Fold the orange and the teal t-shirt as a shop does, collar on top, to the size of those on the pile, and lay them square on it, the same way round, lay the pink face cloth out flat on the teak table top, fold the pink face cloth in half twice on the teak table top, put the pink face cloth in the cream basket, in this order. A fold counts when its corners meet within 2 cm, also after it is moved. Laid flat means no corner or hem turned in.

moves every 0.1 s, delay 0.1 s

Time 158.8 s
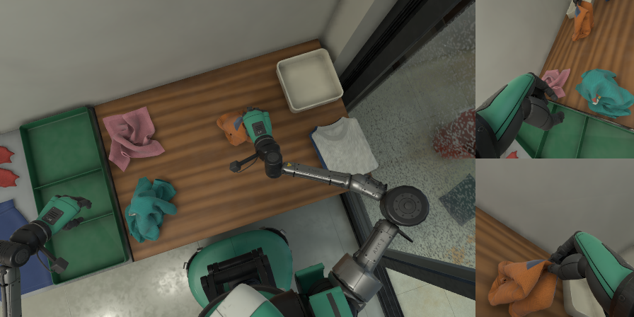C581 R511748319487591540472458586000t513539625i520552626m503551626r488547621l472549609e602694251 L394728248500600500454500411014t515474624i515433626m507456575r490460566l478460559e382706148

R509525472495500498500e510507494
R509524473494500498500
R509525472494500498500
R509525472494500498500
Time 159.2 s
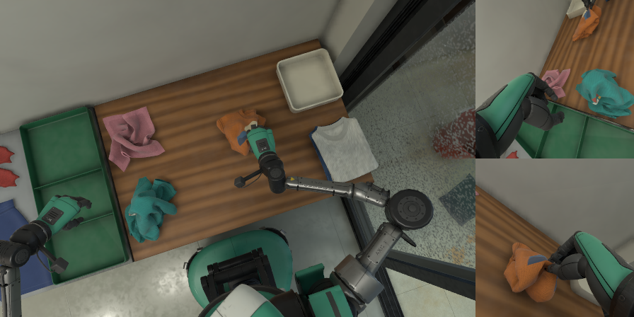C581 R514758308489593534472464589000t513539625i520552626m503551626r488547621l472549609e606697249 L394728248500600500454500411014t515474624i515433626m507456575r490460566l478460559e382705148

R509524474495500498500
R508523476495500498500e507514495
R507521478494500498500e505512496
R507520480494500498500
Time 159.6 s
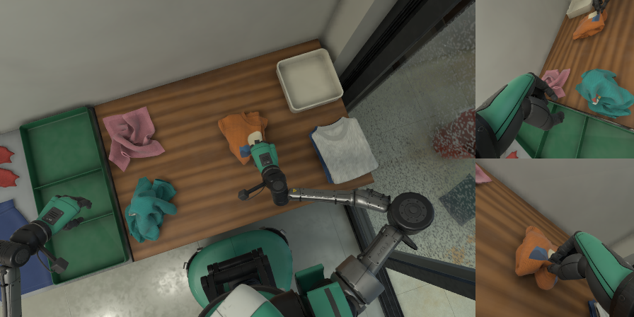C581 R518768297491596528471471591000t513539625i520552626m503551626r488547621l472549609e609702247 L394728248500600500454500411014t515474624i515433626m507456575r490460566l478460559e382705148

R506518482494500498500
R505518483494500498500
R505516485494500498500
R505514487495500498500
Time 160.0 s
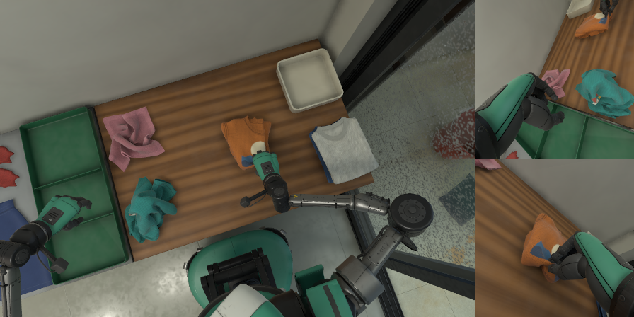C581 R520776289494598520470479593000t513539625i520552626m503551626r488547621l472549609e611704246 L394728248500600500454500411014t515474624i515433626m507456575r490460566l478460559e382706148

R504512489495500499500
R503510491496500499500
R502506494
hold
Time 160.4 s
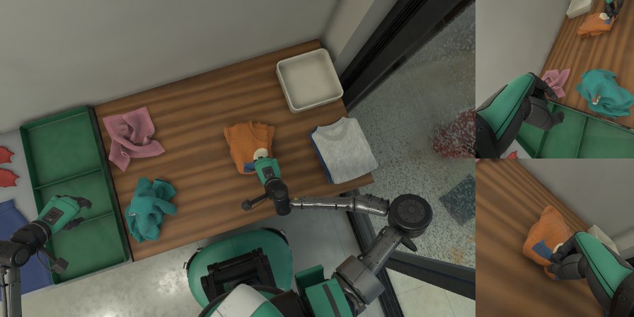C581 R522781285496599514470486594000t513539625i520552626m503551626r488547621l472549609e611706245 L394728248500600500454500411014t515474624i515433626m507456575r490460566l478460559e382706148

hold
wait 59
R500502500498500499500
R500504500497500499500
R499506501496500499500
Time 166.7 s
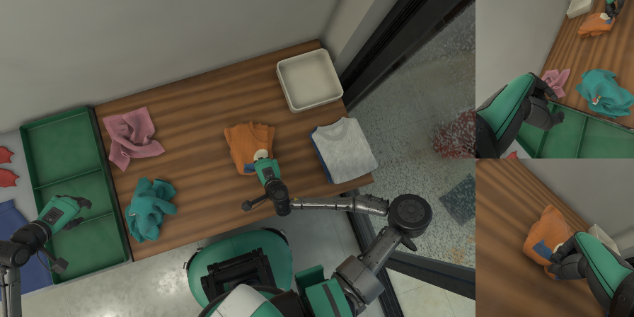C581 R522781285496599513470487594000t513539625i520552626m503551626r488547621l472549609e611706245 L394728248500600500454500411014t515474624i515433626m507456575r490460566l478460559e382706148

R500506501497500499500
hold
R500501499499499500500
hold
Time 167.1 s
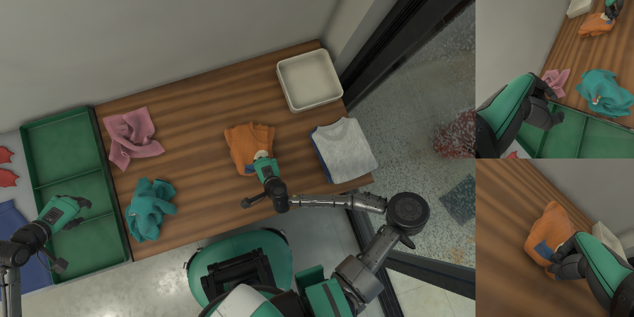C581 R522783285498600509470491595000t513539625i520552626m503551626r488547621l472549609e610706246 L394728248500600500454500411014t515474624i515433626m507456575r490460566l478460559e382706148

hold
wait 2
R500500499t504523491i500488495m501494497r500501500l500501500
R501500498t503511495i501500499m501502498r499508501l498508501
R501500496t502494499i500511500m501512500r500514501l499516501
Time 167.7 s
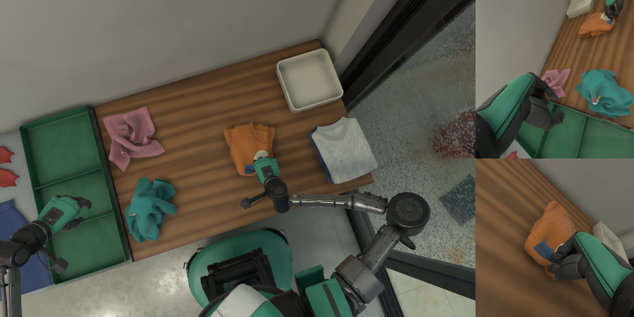C581 R522783285497600508469491595000t514539625i521552626m503552626r488547621l472549609e610706246 L394728248500600500454500411014t515474624i515433626m507456575r490460566l478460559e382706148

R501500496t501485500i499515500m501516500r500516500l500522500
R501500496t500482500i499516499m500515500l501515499
R502500497t500489500i500509499m500508500r500510500l501507499
R502500497i500503499m500502500r500507500l501502499
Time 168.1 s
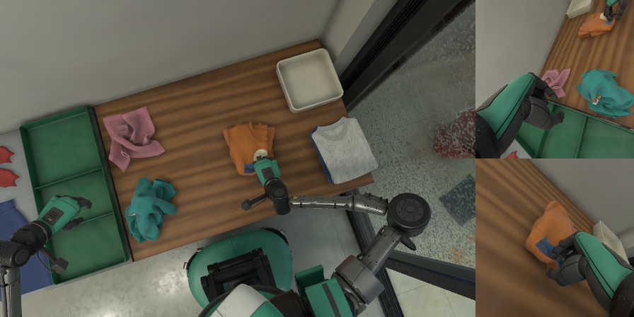C581 R522783283497600508469491595024t515528625i521567626m504567625r487563621l472570610e611706246 L394728248500600500454500411014t515474624i515433626m507456575r490460566l478460559e382706148

R501499497l501501500
R501499496i500499500
R501499497
R501500497t500501500
